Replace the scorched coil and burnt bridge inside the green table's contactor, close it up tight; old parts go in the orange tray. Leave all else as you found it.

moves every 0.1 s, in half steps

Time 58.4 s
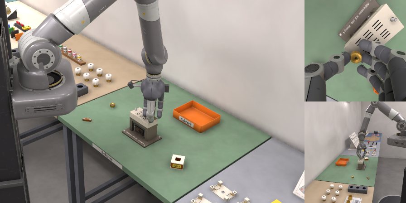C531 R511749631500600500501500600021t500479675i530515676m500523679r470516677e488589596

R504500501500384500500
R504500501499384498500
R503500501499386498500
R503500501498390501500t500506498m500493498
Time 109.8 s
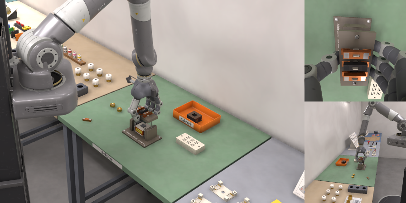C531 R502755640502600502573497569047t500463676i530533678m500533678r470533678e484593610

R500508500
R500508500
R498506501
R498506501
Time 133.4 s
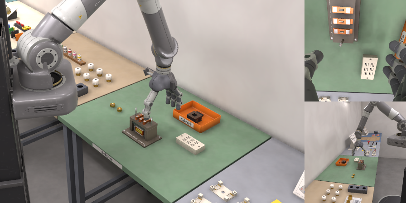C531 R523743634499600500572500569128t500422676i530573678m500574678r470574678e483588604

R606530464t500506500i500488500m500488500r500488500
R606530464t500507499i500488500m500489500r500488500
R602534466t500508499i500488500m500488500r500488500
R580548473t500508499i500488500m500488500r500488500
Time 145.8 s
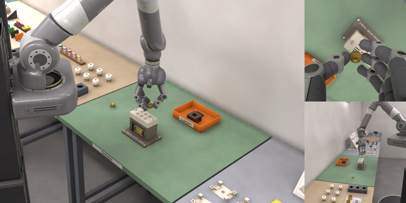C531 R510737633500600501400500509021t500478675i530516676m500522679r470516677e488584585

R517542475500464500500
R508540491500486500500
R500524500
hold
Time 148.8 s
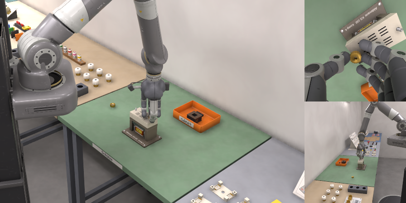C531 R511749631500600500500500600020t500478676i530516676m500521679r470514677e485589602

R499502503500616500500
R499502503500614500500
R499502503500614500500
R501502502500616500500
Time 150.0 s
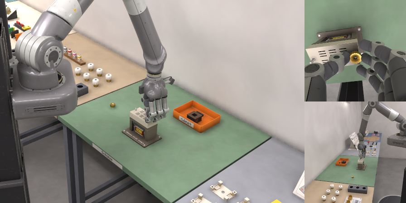C531 R511749631500600500544500410020t500478676i530516676m500521679r470514677e467592626

R502502499500616500500
R502502499500616500500t500504499m500494498
R502502499500614500500t500501500m500499500
R500500500500570500500t500499500i500502500m500501500r500502500
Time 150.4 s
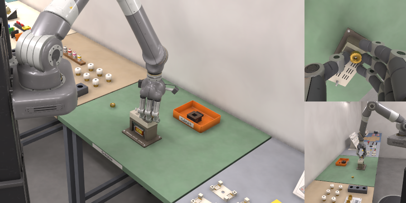C531 R511749631500600500457500410021t500478676i530516676m500522679r470514677e458596635

R498498501500478500500t500497500i500503500m500502500r500503500
R498496501500408500500t500496500i500505500m500503500r500505500
R500496500500384500500t500493500i500507501m500505500r500509501
R497496499500382500500t500495500i500507501m500504499r500509501
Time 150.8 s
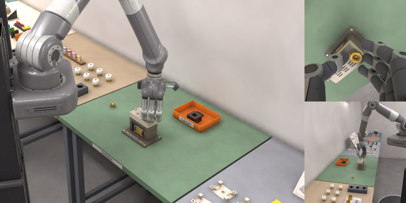C531 R511748631500600500504500400029t500474676i530520677m500526679r470519677e462593630

R498498501500384500500i500506501m500501499r500507501
R499498498500384500500
R499498498500384500500
R499500498500386500500r500501500
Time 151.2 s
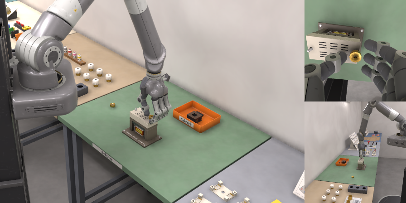C531 R511748631500600500581500441034t500471676i530526678m500528678r470526678e470589621

R500500500500386500500
R499500498501386502500r500501500
R499500498501386502500
R501500497500384500500
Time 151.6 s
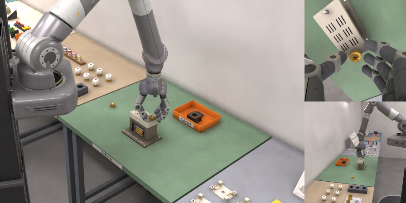C531 R511748631500600500596500527034t500471676i530526678m500528678r470527678e476588612

R499500498500386500500
R500500500500386500500
R502500499500386500500
R501500497500384500500
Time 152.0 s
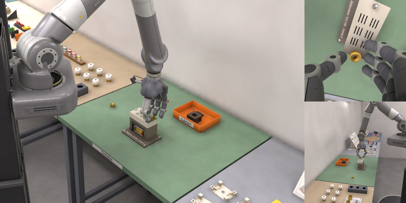C531 R511748631500600500540500592034t500471676i530526678m500528678r470527678e482588605

R501500497500384500500
R502500499500386500500
R501500502500386500500
R500500500498386501500t500503499m500499500
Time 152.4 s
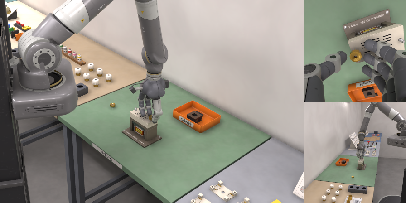C531 R511748631500600500453500588034t500471676i530526678m500528678r470527678e487589597

R500502500500386500500t500506498i500499500m500497499r500498500
R500504500500386500500t500506500i500494501m500493500r500494500
R500504500500384500500i500491500m500490500r500490500
R501504502500406500500t500503500i500495500m500496500r500495500
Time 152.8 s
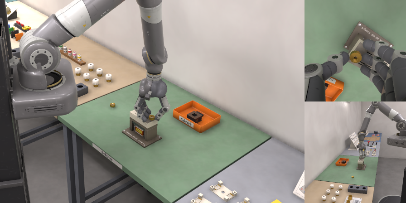C531 R511748631500600500402500518024t500476676i530521678m500523678r470522678e493591589

R502502499500454500500t500499500i500495500m500501500r500495500
R502500499t500503499i500499500m500497499r500500499
Rt500506498i500498499m500495498r500499499
Rt500510497i500497499m500492498r500498499
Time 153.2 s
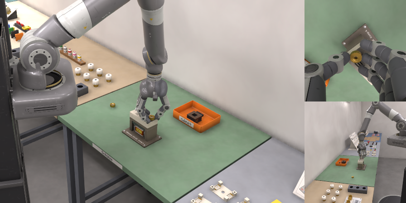C531 R511749631500600500400500498022t500478675i530517677m500523678r470518677e494592587

R500500500500524500500
R499500498500570500500i500498499m500492498r500497499
R497500499500604500500m500491498e475486538
R497500499500614500500i500499500
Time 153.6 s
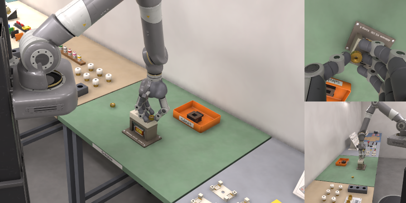C531 R511749631500600500415500553020t500479675i530515676m500523679r470516676e492591592

R497500499500616500500i500499500r500499500
R498500501500616500500
R498500501500616500500
R498500501500616500500
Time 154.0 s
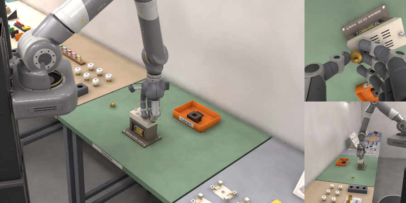C531 R511749631500600500489500599020t500479675i530514677m500523679r470515676e486589600

R498500501500616500500
R499500503500614500500
R499500503500614500500
R499500503500614500500
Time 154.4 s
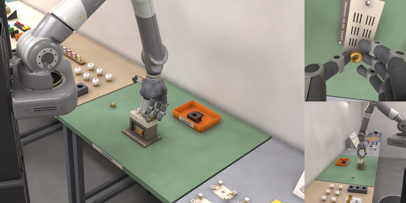C531 R511749631500600500570500571020t500479675i530514677m500523679r470515676e481588607

R501500502500616500500
R501500502500616500500
R501500502500616500500
R501500502500616500500
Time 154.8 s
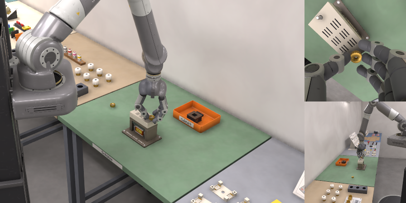C531 R511749631500600500599500489020t500479675i530514677m500523679r470515676e475588614

R501500502500614500500
R503500501500614500500
R503500501500614500500
R503500501500616500500
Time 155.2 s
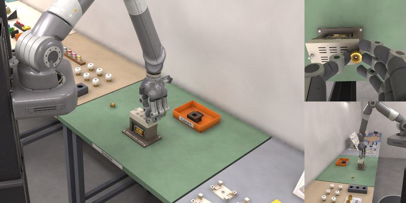C531 R511749631500600500554500416021t500479675i530514677m500523679r470515676e469590623

R502500499500616500500
R502500499500614500500t500508498m500490497
R502500499500614500500t500504499m500495498
R501500497500616500500t500501500m500499500
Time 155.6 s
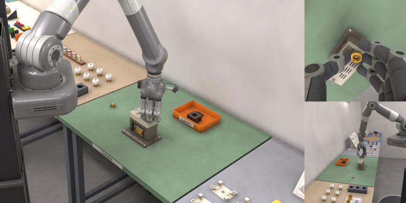C531 R511749632500600500468500405021t500479676i530514677m500523679r470515676e461595632

R500500500500570500500t500499500i500502500m500501500r500502500
R500498500500476500500t500497500i500503500m500502500r500503500
R499496498500408500500t500496499i500505500m500503499r500505500
R499496498500386500500t500494500i500509501m500505500r500508501
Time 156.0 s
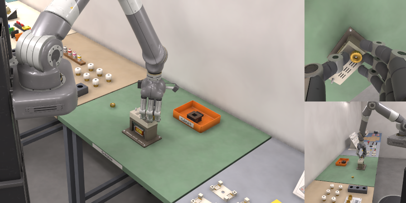C531 R511748631500600500492500400027t500476675i530518677m500526679r470519676e461594632

R497498499500384500500i500509501m500503499r500508501
R498498501500384500500i500507501m500501499r500506501
R497498499500384500500r500504501
R499498498500384500500m500499500
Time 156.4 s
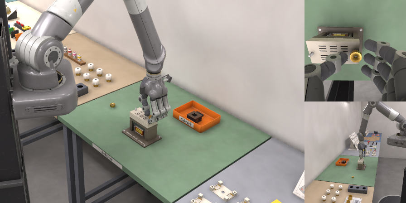C531 R511748631500600500574500433033t500472676i530526678m500528678r470526678e468590623

R499500498500384500500t500499500
R500500500500386500500i500501500
R499500498500386500500
R499498498501386502500
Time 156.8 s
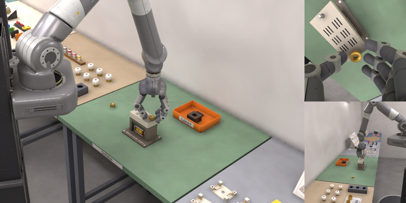C531 R511748631500600500599500516033t500471676i530527678m500527678r470526678e475588614

R501498497501384502500
R502500499500384500500
R502500499500386500500
R499500498500386500500
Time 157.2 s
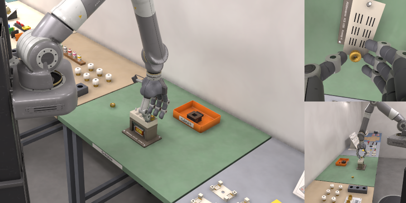C531 R511748631500600500549500587033t500471676i530527678m500527678r470526678e481588606

R501500497500386500500
R502500499500386500500
R502500499500386500500
R500500500500386500500
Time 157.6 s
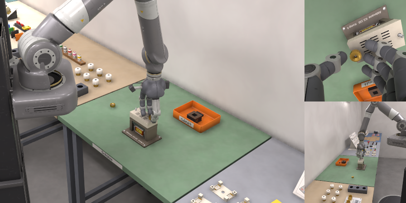C531 R511748631500600500463500593033t500471676i530527678m500527678r470526678e486588599

R500502500500386500500t500501500m500499500
R500502500500384500500t500504499i500498500m500498500r500498500e520510472
R500504500500384500500t500506500i500494500m500493500r500494500
R501504502500384500500t500501500i500500501m500499500r500499500
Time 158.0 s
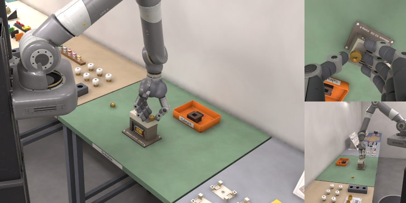C531 R511748631500600500404500529025t500475675i530524678m500524678r470523678e491591592

R503504501500408500500t500503499i500498499m500498499r500498499
R502502499500456500500t500504500i500495500m500499500r500495500
R500500500500488500500i500495500m500499500r500496500
Rt500503501m500500501r500496501
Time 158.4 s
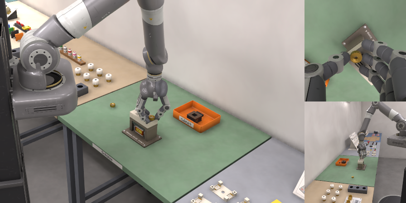C531 R511749631500600500400500497023t500477676i530520678m500524678r470520678e494592588

Rt500499500i500501500m500499500r500501500
R500500500500524500500t500503499i500499499m500497499r500499499
R497500499500570500500t500506498i500497499m500495499r500498499
R497500499500604500500t500509497i500496499m500494498r500496499
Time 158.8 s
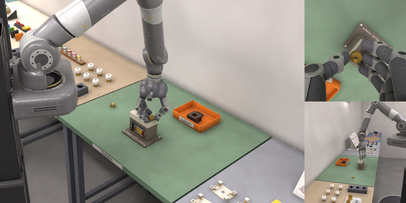C531 R511749631500600500405500532022t500478676i530518677m500523678r470518677e493592590

R497500499500616500500t500508497
R497500499500616500500t500509497i500497499m500494498r500497499
R497498499500616500500
R498498501500616500500
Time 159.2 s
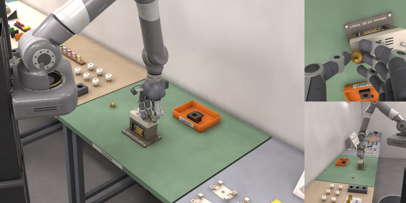C531 R511749631500600500466500594021t500479675i530515676m500524678r470515676e488589597

R496500501500616500500m500493498
R497500503500616500500
R499498503500616500500
R499498503500616500500
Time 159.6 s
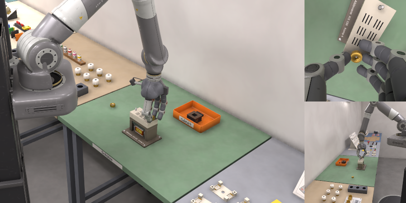C531 R511749631500600500553500585021t500479675i530515676m500524678r470515676e483588605

R499500504500616500500
R499500504500616500500
R501500504500616500500
R501500504500616500500
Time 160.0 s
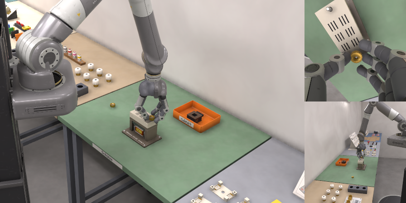C531 R510749631500600500599500512021t500479675i530515676m500524678r470515676e477589612

R501498504500616500500
R503498501500616500500
R503500501500616500500
R503500501499616498500i500499500
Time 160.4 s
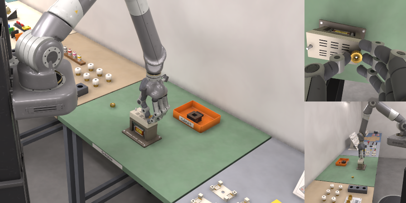C531 R511749631500600500571500429021t500479675i530515676m500524678r470515676e471590620

R503500501499616498500
R504500499500614500500r500499500e459518548
R504500499500614500500m500492498
R502500499500614500500t500504499m500496499
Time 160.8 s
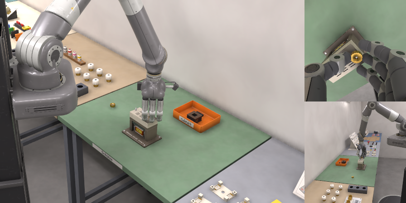C531 R511749632500600500490500401021t500480675i530514676m500524678r470514676e462594631

R501498497500616500500t500501500m500499500r500501500
R501498497500572500500t500499500i500502500m500501500r500502500
R499498498500476500500t500498500i500503500m500503500r500504500
R499496496500406500500t500496499i500505500m500504499r500505500
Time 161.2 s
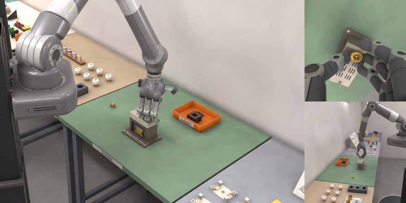C531 R511749631500600500471500404026t500477676i530516676m500526679r470517676e458596635

R499496498500384500500t500494500i500508501m500504500r500508501
R498498501500384500500t500494500i500508501m500501500r500508501
R498498501500384500500i500507501m500499500r500506501
R499498498500384500500r500504501
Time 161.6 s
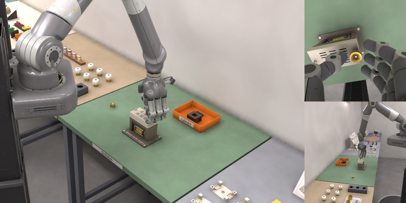C531 R511748631500600500557500418033t500471676i530525677m500528678r470525677e466591626

R499498498500384500500
R497500499500386500500
R498500501500386500500i500501501
R500500500500386500500
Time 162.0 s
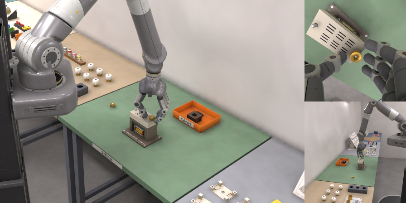C531 R511748631501600500600499493034t500471676i530527678m500528678r470526678e473588617

R501500497501386502500
R501498497501386502500
R501498497500384500500
R499500498500384500500
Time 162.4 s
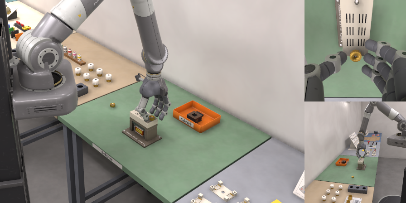C531 R511748631500600500567500574034t500471676i530527678m500528678r470526678e479588609

R500500500500386500500
R502500499500386500500
R502500499500386500500
R502500499500386500500
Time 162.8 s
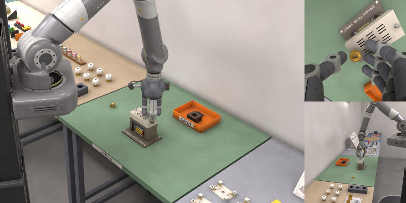C531 R511748631500600500484500599034t500471676i530527678m500528678r470526678e485588601

R502500499500386500500
R500502500500386500500t500501500i500499500m500499500
R500502500500386500500t500504499i500497499m500497499r500498500
R500502500500384500500t500506500i500494500m500493500r500494500
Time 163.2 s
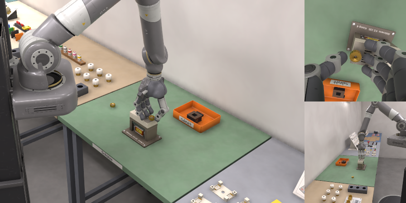C531 R511748631500600500413500550030t500473675i530525678m500526678r470525678e490590593

R501504502500384500500t500510500m500490500r500490500
R500504500500408500500t500504500i500495500m500496500r500496500
R502502499500454500500t500499500i500495500m500501500r500495500
Rt500501500i500499500m500497499r500500499
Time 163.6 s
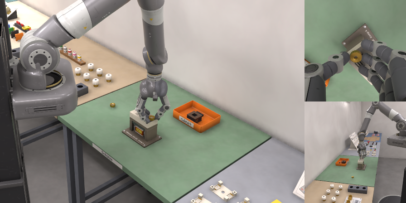C531 R511749631500600500400500497024t500476676i530519678m500524679r470518678e494592587

Rt500505498i500499499m500494498r500498499
Rt500509497i500498498m500492498r500497499
R500500500500524500500t500509497i500497499
R499500498500570500500m500492498
R497500499500604500500
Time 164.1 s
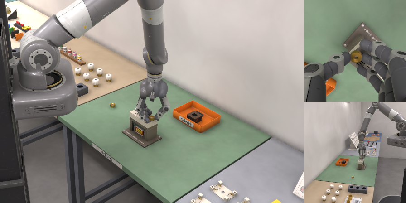C531 R512749631500600500403500522021t500479675i530517677m500523678r470515677e493592589

R497500499500616500500i500499500m500491498r500499500
R498500501500616500500e472488543
R498500501500616500500
R498500501500616500500t500508498
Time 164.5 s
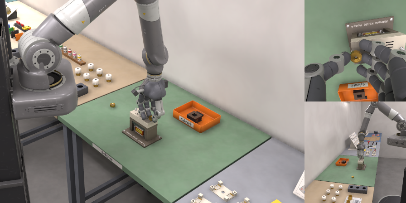C531 R511749631500600500457500590021t500479675i530516677m500523679r470515677e488589598

R498500501500614500500
R498500501500614500500
R499500503500616500500
R499500503500616500500
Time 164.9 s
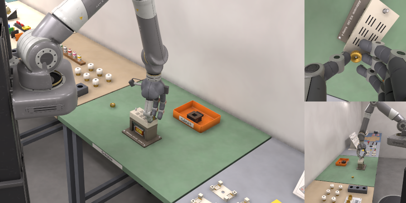C531 R511749631500600500543500590021t500479676i530516677m500523679r470514677e482588605

R499500503500614500500
R501500502500614500500
R501500502500616500500
R501502502500616500500
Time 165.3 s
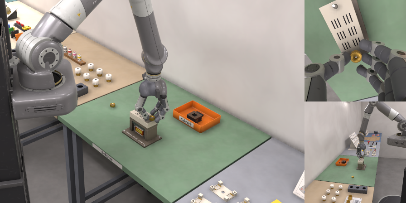C531 R511749631500600500597500522021t500479676i530516677m500523679r470514677e477588613

R501502502500614500500
R501500502500614500500t500509497i500499500m500490497r500499500
R503500501500616500500
R503500501500616500500
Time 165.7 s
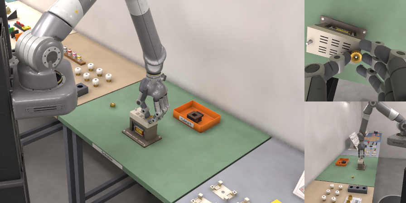C531 R511749631500600500578500438020t500479676i530515677m500523679r470514677e471590621

R503500501500614500500
R502502499500614500500
R502500499500616500500
R502500499500616500500t500504499m500494499
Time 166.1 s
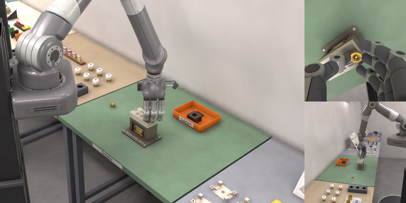C531 R511749632500600500500500400020t500479676i530515677m500523679r470514677e463593630

R501502497500614500500t500501500m500499500
R499500498498570501500t500499500i500502500m500501500r500502500
R498498501498476501500t500497500i500503500m500503500r500503500
R499498498500406500500t500496499i500505500m500504499r500505500
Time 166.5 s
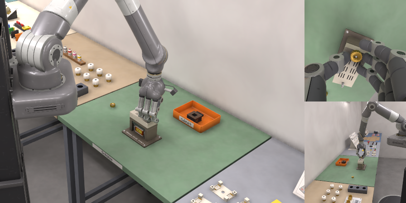C531 R511749632500600500461500408024t500477676i530516677m500525679r470515677e458596635

R501496497500384500500t500493499i500508500m500506499r500509500
R499496498500384500500t500495500i500508501m500503499r500509501
R496498501500384500500i500506501m500500499r500507501
R498500501500384500500i500504501m500498500r500504501
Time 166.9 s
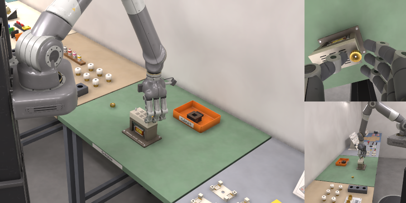C531 R511748631500600499547499412033t500472675i530525677m500529678r470524677e466591625

R500498500500386500500r500503501
R499498498501384502500t500499500m500499500
R499500498501384502500
R499500498500386500500
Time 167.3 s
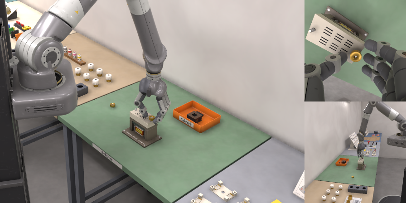C531 R511748631500600500598500483033t500471676i530526678m500527678r470527678e473588616

R499500498500386500500
R499500498501386502500
R501500497501386502500
R502500499500386500500
